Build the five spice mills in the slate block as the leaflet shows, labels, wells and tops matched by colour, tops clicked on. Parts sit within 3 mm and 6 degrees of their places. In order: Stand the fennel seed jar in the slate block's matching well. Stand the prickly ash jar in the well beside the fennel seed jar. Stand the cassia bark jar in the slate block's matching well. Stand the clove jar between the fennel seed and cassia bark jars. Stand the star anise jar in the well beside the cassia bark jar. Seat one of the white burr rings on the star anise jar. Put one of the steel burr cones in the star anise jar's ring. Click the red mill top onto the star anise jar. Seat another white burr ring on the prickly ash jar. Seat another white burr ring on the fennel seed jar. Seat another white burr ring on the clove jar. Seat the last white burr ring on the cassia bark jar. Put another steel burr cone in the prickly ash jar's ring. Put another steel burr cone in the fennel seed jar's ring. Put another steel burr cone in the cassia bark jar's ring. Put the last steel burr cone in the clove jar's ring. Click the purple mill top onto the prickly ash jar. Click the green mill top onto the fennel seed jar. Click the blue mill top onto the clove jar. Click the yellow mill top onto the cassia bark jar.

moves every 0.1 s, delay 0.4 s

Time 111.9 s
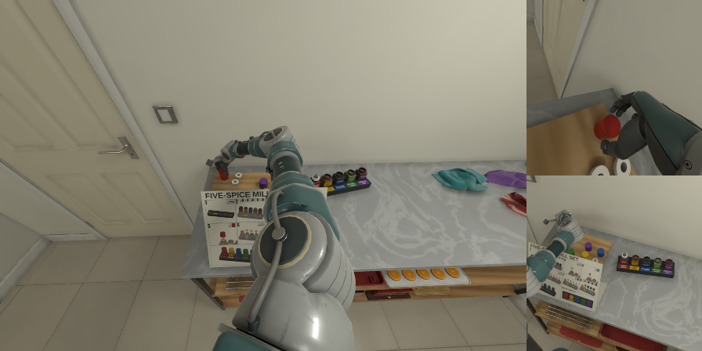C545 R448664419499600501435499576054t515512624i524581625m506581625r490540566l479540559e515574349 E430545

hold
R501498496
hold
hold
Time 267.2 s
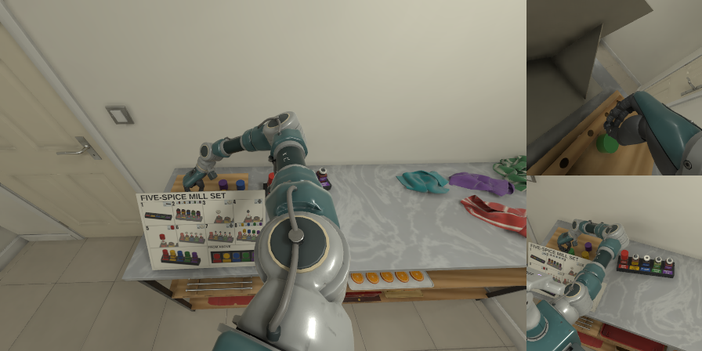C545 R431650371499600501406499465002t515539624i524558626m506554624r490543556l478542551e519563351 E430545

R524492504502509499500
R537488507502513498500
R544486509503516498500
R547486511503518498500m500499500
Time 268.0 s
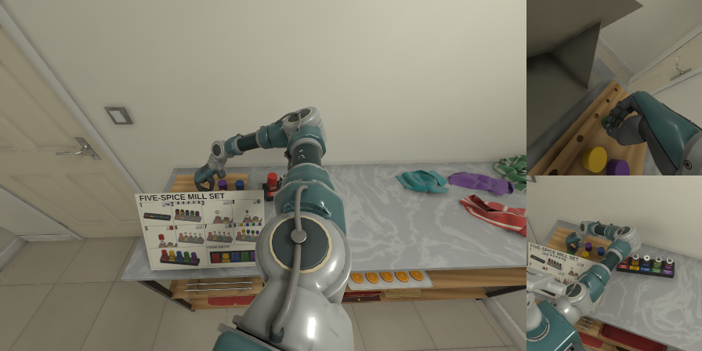C545 R448645375502600504401503486002t515539624i524558626m506554624r490543556l478542551e539558349 E430545

R548488511503519497500e534493481
R547489511503519498500e531493480
R545490511503519498500
R545491511503519498500
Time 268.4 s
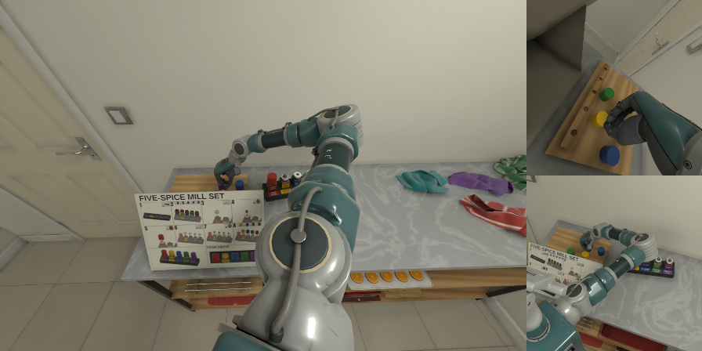C545 R468639382506600507401505514002t515539624i524558626m506554625r490543556l478542551e557553342 E430545

R545492511502518499500
R549493512501518501500
R551494513500518503500e522496478
R552496513500518504500e520500479
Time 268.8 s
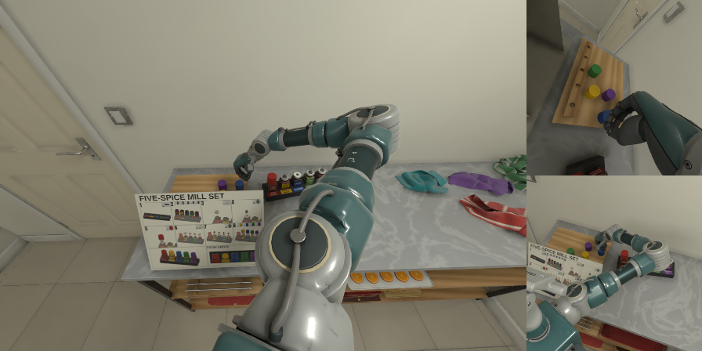C545 R491635388512599509410507544002t515539624i524558626m506554625r490543556l478542551e569549333 E430545

R551498513500518504500
R549500513500518504500
R548501513500519504500
R545501512500519504500
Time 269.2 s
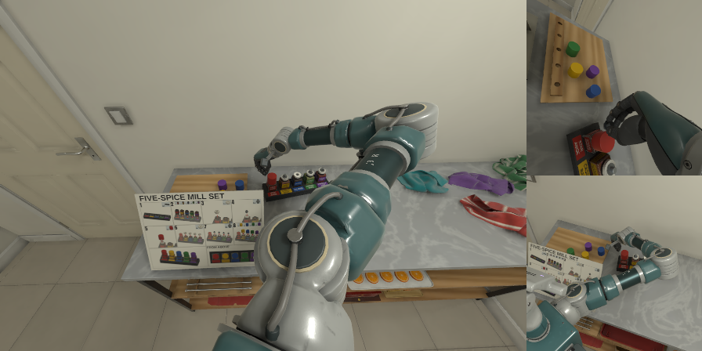C544 R513632394510599506425503566002t515539624i524558626m506554625r490543556l478542551e579546324 E430545

R542502511500518504500
R534506509500514503500e505509494
R526511507500510502500
R514516504
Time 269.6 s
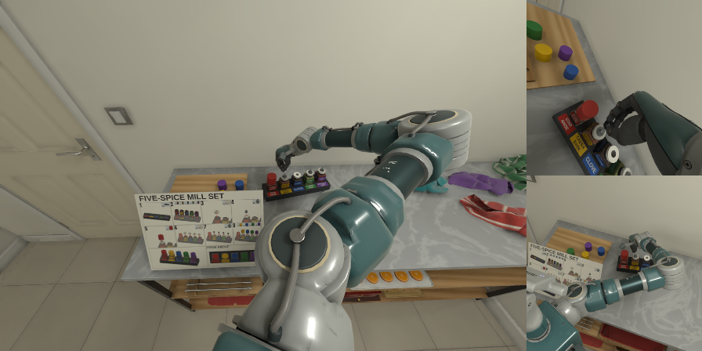C544 R531633400506600504443500582002t515539624i524558626m506554625r490543556l478542551e584546317 E430545

R505517501
R500511499
R499504499
hold
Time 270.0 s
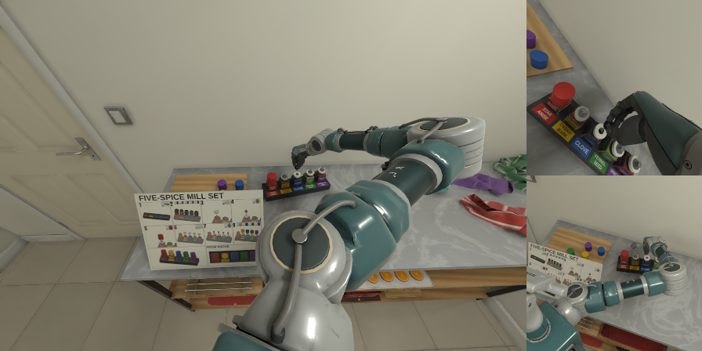C544 R545636404501600503460498592002t515539624i524558626m506554625r490543556l478542551e585548316 E430545

R498499498
hold
R498500499
R498502500501501501500
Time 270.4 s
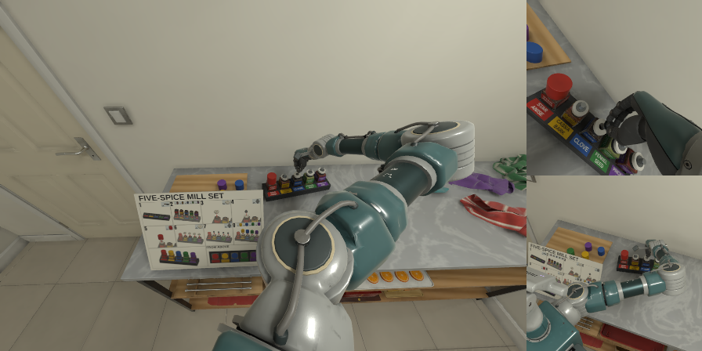C544 R546640404502600503460498591002t515539624i524558626m506554625r490543556l478542551e585550316 E430545

R498504500
R498505499
R498505499
R498505499
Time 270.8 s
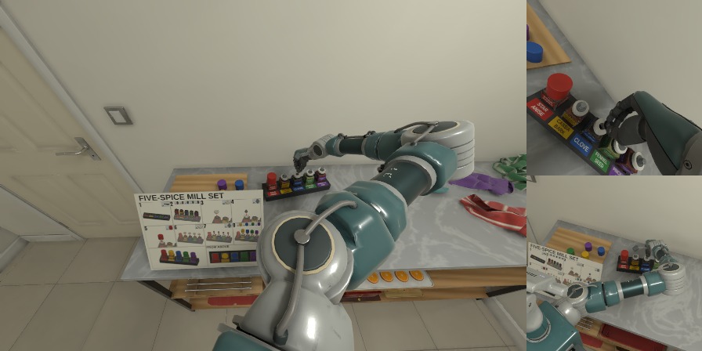C544 R546641404501600503460498591002t515539624i524558626m506554625r490543556l478542551e585550317 E430545

R498506499
R498506498
R499507499500500500500
R499509499
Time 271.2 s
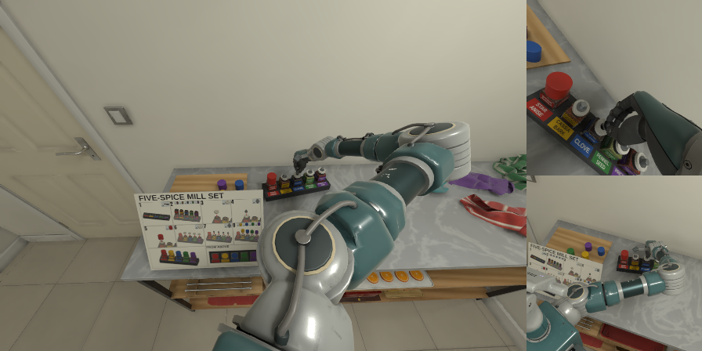C544 R546643405501600504460497592002t515539624i524558626m506554625r490543556l478542551e584551317 E430545

R500510499
Rt501512496m501502502
Rt501514495i499492497m500498499
hold
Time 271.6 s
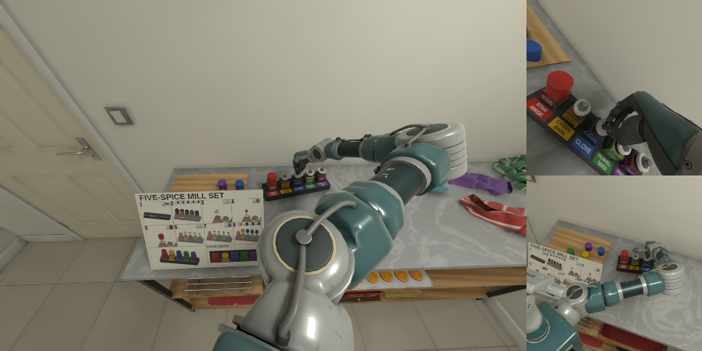C544 R546644406500600505460496592002t515539625i524558626m506552624r490543556l478542551e584552319 E430545

hold
R501502499
R501494499
R500488499
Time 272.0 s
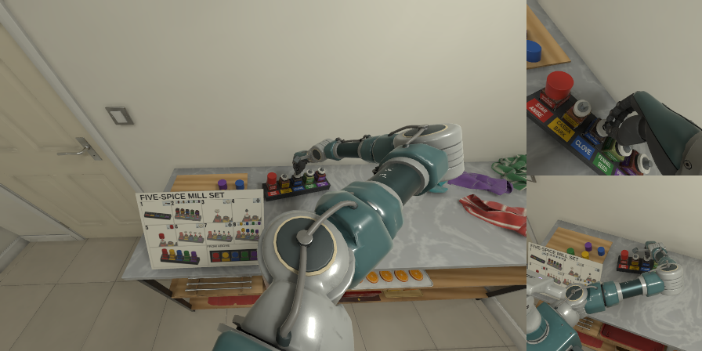C544 R545644406500600505460496592001t516539624i524558626m506552623r490543556l478542551e584552320 E430545

R498485498
R497489496t502506498i498492497
R498495497i498492498
hold
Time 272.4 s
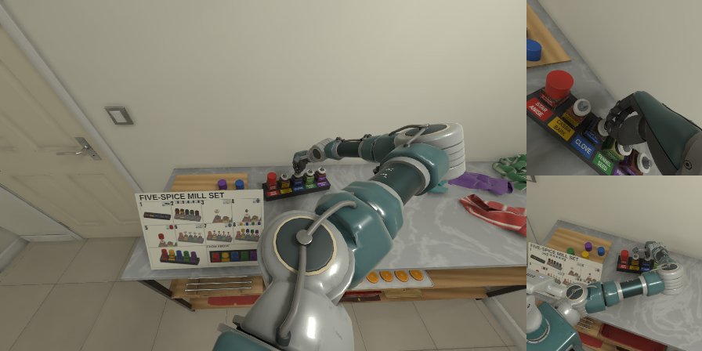C545 R546642405500600504460497592000t515541624i525560626m506550622r490543556l478542551e584551317 E430545

hold
hold
hold
R497499498
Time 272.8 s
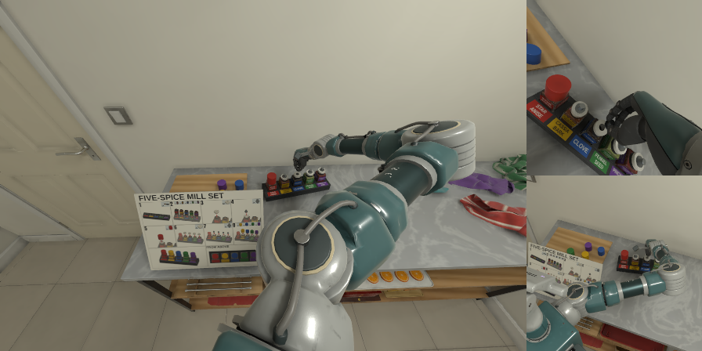C544 R546640405500600504460497592000t515541624i525560626m506550622r490543556l478542551e585549317 E430545

R496500498
hold
hold
Rt503507498
